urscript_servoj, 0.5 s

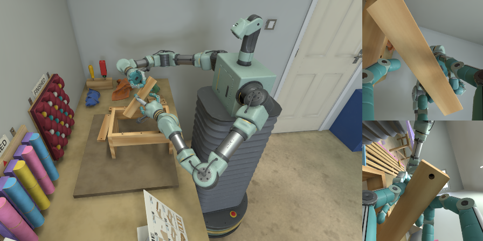R joints 72 44 -70 77 -48 102 107, 475 -126 356, -41 91 -3, 64 31 71, 33, tips 0 -38 147, 6 17 139, -7 17 140. L joints 51 31 -64 118 -144 23 59, 494 -90 295, 38 -93 -3, 67 25 70, 82, tips 0 49 147, 42 -24 147, -42 -25 147. Torso joints 427. Base. Camera 555 828 900, -22 -75 -63, -97 24 6
servoj([1.2599, 0.7755, -1.2270, 1.3372, -0.8363, 1.7828, 1.8657]) # right
rq_move(196) # right
set_thumb([0.000, -0.038, 0.147]) # right
set_index([0.006, 0.017, 0.139]) # right
set_middle([-0.007, 0.017, 0.140]) # right
servoj([0.8908, 0.5438, -1.1185, 2.0527, -2.5132, 0.3970, 1.0231]) # left
rq_move(109) # left
set_thumb([0.000, 0.049, 0.147]) # left
set_index([0.042, -0.024, 0.147]) # left
set_middle([-0.042, -0.025, 0.147]) # left
set_torso([0.427])
set_base([0.000, 0.000, 0.0000])

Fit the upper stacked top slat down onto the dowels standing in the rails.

servoj([1.2598, 0.7764, -1.2265, 1.3387, -0.8358, 1.7821, 1.8653]) # right
rq_move(222) # right
set_thumb([0.000, -0.002, 0.132]) # right
set_index([-0.005, -0.004, 0.128]) # right
set_middle([0.005, -0.003, 0.128]) # right
servoj([0.8938, 0.4982, -1.1163, 2.0183, -2.5255, 0.4141, 1.0122]) # left
rq_move(110) # left
set_thumb([0.000, 0.047, 0.147]) # left
set_index([0.040, -0.023, 0.147]) # left
set_middle([-0.040, -0.024, 0.147]) # left
set_base([0.000, 0.000, -0.0001])
